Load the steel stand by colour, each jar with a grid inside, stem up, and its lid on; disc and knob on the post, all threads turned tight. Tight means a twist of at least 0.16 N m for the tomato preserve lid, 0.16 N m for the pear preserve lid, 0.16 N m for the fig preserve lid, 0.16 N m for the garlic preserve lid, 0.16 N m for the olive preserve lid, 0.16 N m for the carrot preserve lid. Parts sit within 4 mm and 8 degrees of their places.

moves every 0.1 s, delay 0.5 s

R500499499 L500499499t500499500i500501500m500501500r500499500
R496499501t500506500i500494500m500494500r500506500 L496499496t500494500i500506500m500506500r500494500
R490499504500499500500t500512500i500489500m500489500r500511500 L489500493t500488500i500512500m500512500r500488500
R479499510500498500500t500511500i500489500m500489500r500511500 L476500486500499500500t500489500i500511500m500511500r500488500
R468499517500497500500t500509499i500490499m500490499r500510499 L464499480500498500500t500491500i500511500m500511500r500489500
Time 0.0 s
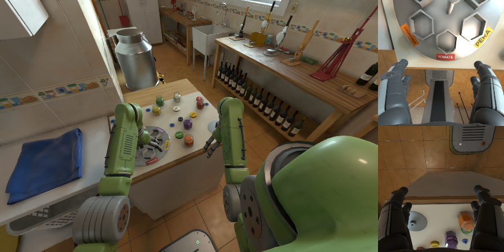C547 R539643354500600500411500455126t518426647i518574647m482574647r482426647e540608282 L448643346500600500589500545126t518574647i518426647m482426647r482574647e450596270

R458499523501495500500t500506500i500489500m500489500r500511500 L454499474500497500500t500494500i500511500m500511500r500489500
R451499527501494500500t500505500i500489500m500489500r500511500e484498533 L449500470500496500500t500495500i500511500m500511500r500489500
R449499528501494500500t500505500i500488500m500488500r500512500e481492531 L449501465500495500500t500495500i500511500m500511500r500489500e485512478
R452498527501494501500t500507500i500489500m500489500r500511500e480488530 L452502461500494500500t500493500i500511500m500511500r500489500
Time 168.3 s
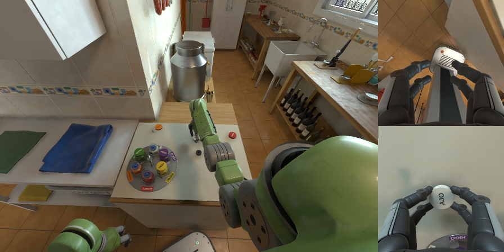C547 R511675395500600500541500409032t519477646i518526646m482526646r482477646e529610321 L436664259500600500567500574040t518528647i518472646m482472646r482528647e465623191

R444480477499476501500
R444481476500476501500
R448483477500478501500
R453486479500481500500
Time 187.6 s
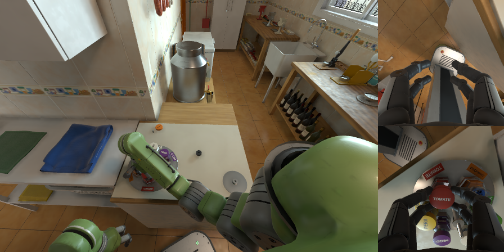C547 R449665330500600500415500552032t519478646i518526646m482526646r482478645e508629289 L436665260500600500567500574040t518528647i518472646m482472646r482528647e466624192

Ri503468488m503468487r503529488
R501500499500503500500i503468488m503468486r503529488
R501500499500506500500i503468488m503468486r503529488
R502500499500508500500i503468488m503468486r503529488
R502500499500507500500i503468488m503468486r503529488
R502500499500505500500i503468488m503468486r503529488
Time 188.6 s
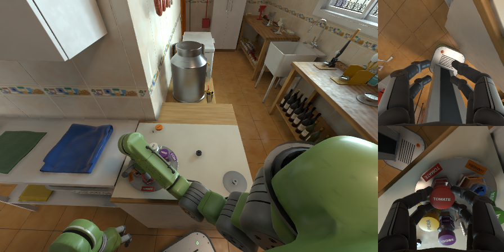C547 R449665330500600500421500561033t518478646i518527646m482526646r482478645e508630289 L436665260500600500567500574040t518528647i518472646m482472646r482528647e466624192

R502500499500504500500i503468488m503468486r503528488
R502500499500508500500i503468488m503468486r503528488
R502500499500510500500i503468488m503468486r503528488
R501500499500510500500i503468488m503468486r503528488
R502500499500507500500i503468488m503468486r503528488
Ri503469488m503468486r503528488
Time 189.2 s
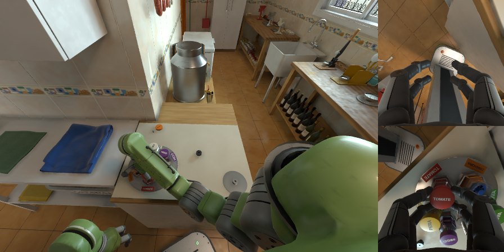C547 R449665330500600500422500563032t518478646i518527646m482526646r482478645e509630289 L436665260500600500567500574040t518528647i518472646m482472646r482528647e466624192

Ri503468488m503467486r503528488
Ri503468488m503467486r503528488
Ri503468488m503467486r503528488e501491499
Ri503468488m503467486r503528489
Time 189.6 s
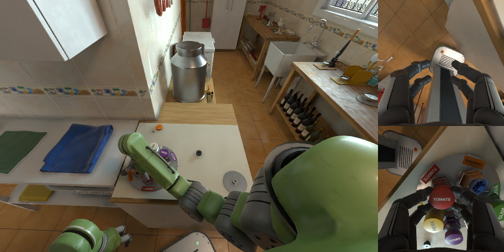C547 R449665330500600500430500572032t518477646i518526646m482526646r482478645e508630289 L436665260500600500567500574040t518528647i518472646m482472646r482528647e466624192

Ri503468488m503467486r503528489
Rt500512496i502483495m502483494r502515495
R501499499t500499500i500499500m500499500r500501500
Ri500501500m500501500r500499500
R501499499t500499500i500501500r500498500
R501499499500502500500t500498500i500501500m500501500r500498500
Rt500498500i500501500m500501500r500498500
R501498500t500491500i500508500m500507500r500489500
R502496500t500486501i500515500m500514500r500484501
R502493500t500484501i500516500m500516500r500483501
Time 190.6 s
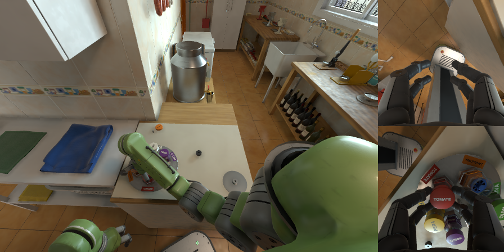C547 R449665330500600500431500572037t518476646i518529647m482529646r482477646e508630289 L436665260500600500567500574040t518528647i518472646m482472646r482528647e466624192

R502488499t500489500i500508500m500509500
R506481502500499500500
R514474506500497500500
R528476513500494500500
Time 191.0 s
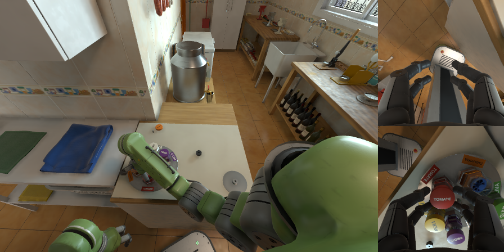C547 R449665330500600500432500573048t518470646i518534647m482533647r482470646e508630289 L436665260500600500567500574040t518528647i518472646m482472646r482528647e466624192

R543485521500490500500
R552494527500484500500
R556498530500479500500
R557500531500473499500
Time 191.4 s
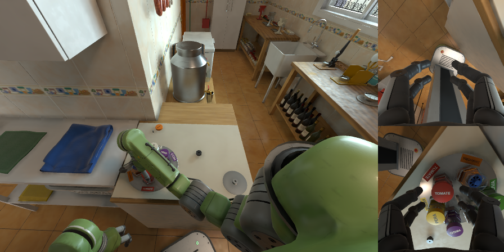C547 R451659331500600500431500573072t518456646i518545647m482545647r482457647e509626289 L436665260500600500567500574040t518528647i518472646m482472646r482528647e466624192

R557501530500468499500
R557501530500463499500
R557500530501459500500
R557500530501456500500
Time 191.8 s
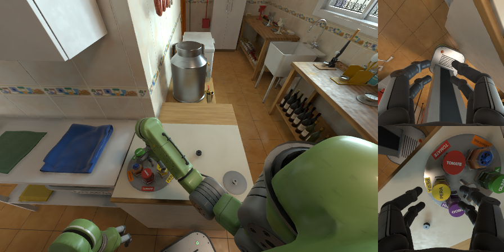C547 R468654340499600500420499559073t518456646i518545647m482545647r482456647e517619289 L436665260500600500567500574040t518528647i518472646m482472646r482528647e465624192

R557500529501456499500
R557501530501457499500
R556500530501459499500
R554500529501463499500
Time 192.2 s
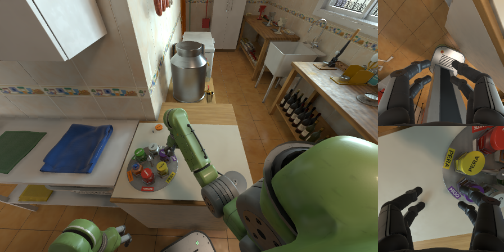C547 R491654353499600499401500516073t518456646i518545647m482545647r482456647e526616289 L436665260500600500567500574040t518528647i518472646m482472646r482528647e465624192

R549500526501469499500
R541500522501474500500
R531499516501479500500
R521499511501485499500
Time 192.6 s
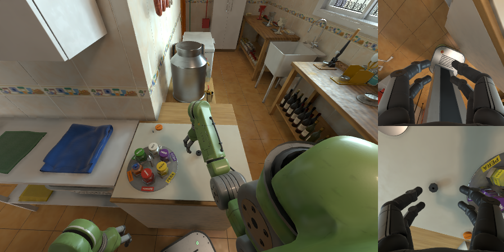C547 R514654365499600499410499456073t518456646i518545647m482545647r482456647e533612293 L436665260500600500567500574040t518528647i518472646m482472646r482528647e465624192

R513499507501491499500
R507499503500495499500
R503499501
hold
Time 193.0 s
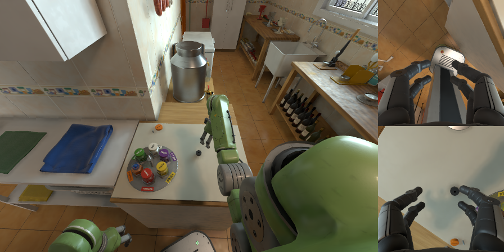C547 R533655375499600499436499423073t518456646i518545647m482545647r482456647e538607299 L436665260500600500567500574040t518528647i518472646m482472646r482528647e465624192

R500500499501500500500
hold
hold
B502503503
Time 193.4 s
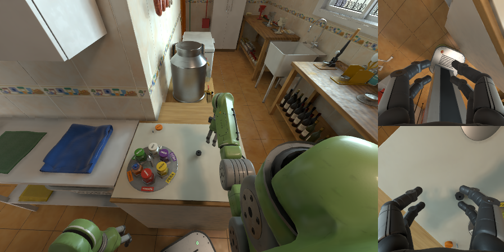C547 R538654378500600499447499415073t518456646i518545647m482545647r482456647e539606303 L436665260500600500567500574040t518528647i518472646m482472646r482528647e465624192

B508513512
B517527524
B525540534
R490498500 B529547541
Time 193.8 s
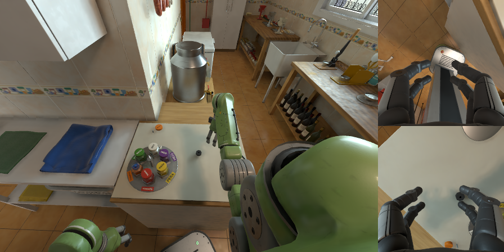C547 R538655378500600500447500415073t518456646i518545647m482545647r482456647e540606302 L436665260500600500567500574040t518528647i518472646m482472646r482528647e465624192

B530548542
B527544538
B521534529
B512520518
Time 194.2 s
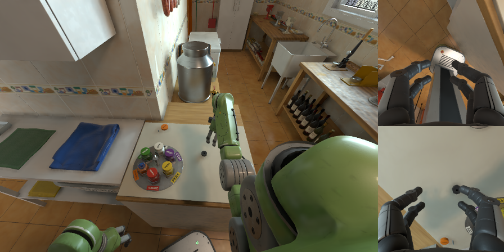C547 R536655378499600500447500415073t518456646i518545647m482545647r482456647e538606302 L434664260499600500567501574040t518528647i518472646m482472646r482528647e463624192

B506508509
Re499492502 B509509511
B519520522
B530533533
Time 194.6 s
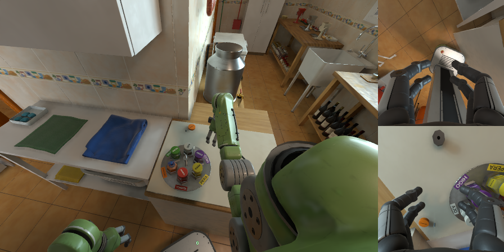C547 R540654378501600500447500415073t518456646i518545647m482545647r482456647e546606301 L437665259501600500567500574040t518528647i518472646m482472646r482528647e471624191

B537541540
B539543542
B535540539
B527531531
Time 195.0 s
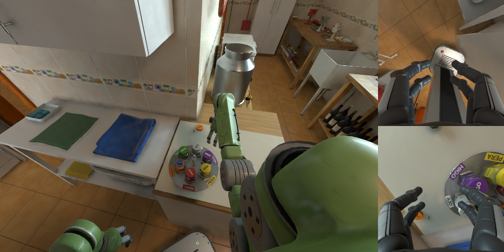C547 R538654379499600500447500415073t518456646i518545647m482545647r482456647e539606303 L435664260499600501567500574040t518528647i518472646m482472646r482528647e463624192

B516518519
hold
hold
hold
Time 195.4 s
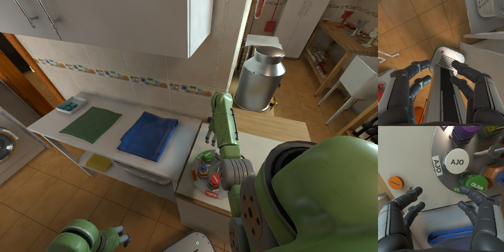C547 R538655378501600500447500415073t518456646i518545647m482545647r482456647e545605299 L436665259501600500567500574040t518528647i518472646m482472646r482528647e470624191

hold
hold
hold
hold
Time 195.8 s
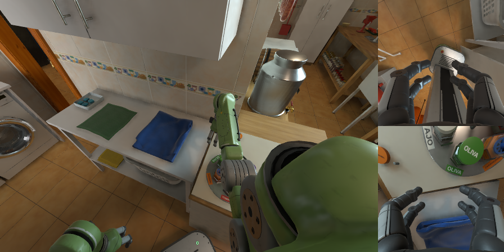C547 R540654378501600500447500415073t518456646i518545647m482545647r482456647e542605302 L438665259500600500567500574040t518528647i518472646m482472646r482528647e467624191

hold
hold
hold
hold
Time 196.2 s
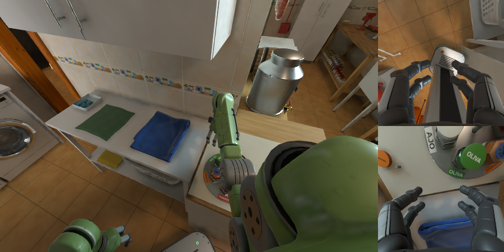C547 R538655378500600500447500415073t518456646i518545647m482545647r482456647e539605302 L435665260500600500567500574040t518528647i518472646m482472646r482528647e465624192

R499503500e500504501 L499504500e500504501
R498510499e500510500 L498510500e500510500
R499515499e500516500 L499516499e500516500
R500514499e500515500 L500514499e500515500
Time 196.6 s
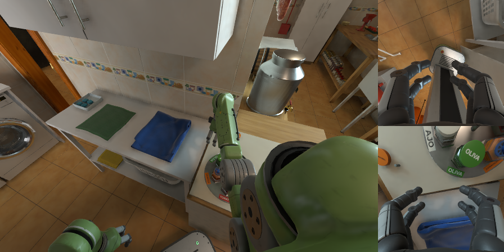C547 R538654378500600500447500415073t518456646i518545647m482545647r482456647e540605302 L436665260500600500567500574040t518528647i518472646m482472646r482528647e465624192

L501508499
L501501499
hold
hold
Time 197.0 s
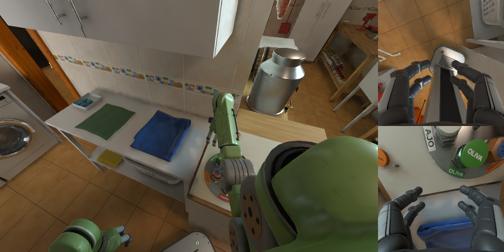C547 R538655378500600500447500415073t518456646i518545647m482545647r482456647e540605302 L436665260500600500567500574040t518528647i518472646m482472646r482528647e465623192

hold
R505502502500499500500
R512504507500497500500
R523508514500493500500 L500500499
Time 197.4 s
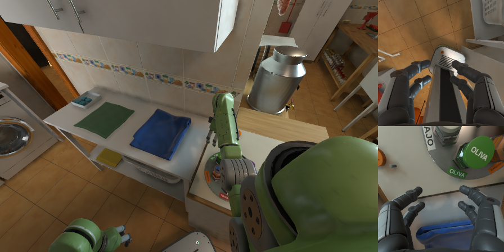C547 R538655378500600500447500415073t518456646i518545647m482545647r482456647e539605302 L436665260500600500567500574040t518528647i518472646m482472646r482528647e465624192

R532510520500490500500
R542514525500487500500
R547515529501484500500
R549516531501481500500
R549516531501480500500
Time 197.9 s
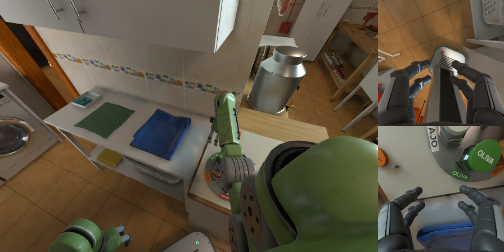C547 R542656380500600500449500414073t518456646i518545647m482545647r482456647e540605304 L436665260500600500567500574040t518528647i518472646m482472646r482528647e465624192

R546515528501480500500
R540512525502482499500e521492528 Le500499500
R531509519502485499500e517495521 Le500498500
R522506513502488499500
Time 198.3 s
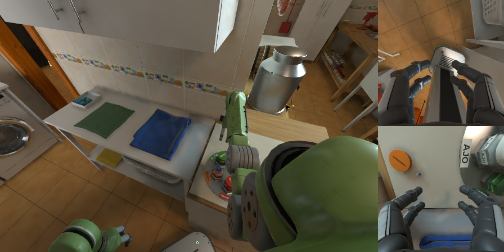C547 R559662391500600499468499405073t518456646i518545647m482545647r482456647e546604314 L436665260500600500567500574040t518528647i518472646m482472646r482528647e465624192

R515503508502492499500
R509502505501495500500
R504501502
hold
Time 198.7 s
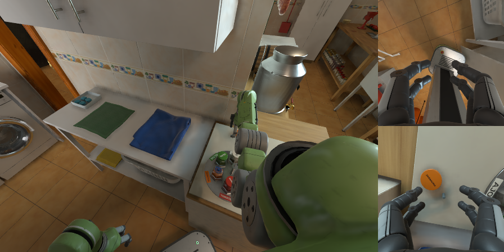C547 R576668403500600499494499400073t518456646i518545647m482545647r482456647e556598328 L436664259500600500567500574040t518528647i518472646m482472646r482528647e465623191

R500499499
hold
R500499499t500503500i500497500m500497500r500502500
R499503499t500505500i500495500m500495500r500504500
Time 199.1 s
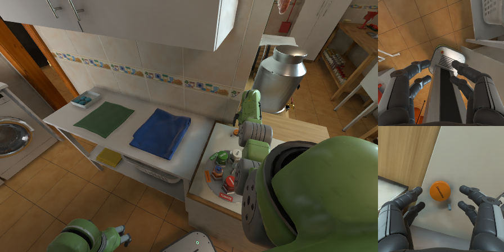C547 R582669407500600500504500400073t518456646i518545647m482545647r482456647e560595333 L436664260500600500567500574040t518528647i518472646m482472646r482528647e465622191

R499507499t500505500r500505500
R500512499t500505500i500495500m500495500r500505500
R500514498500500499500t500505500i500495500m500495500r500505500
R500512499t500505500i500495500m500495500r500505500
R499506499t500505500i500495500m500495500r500505500
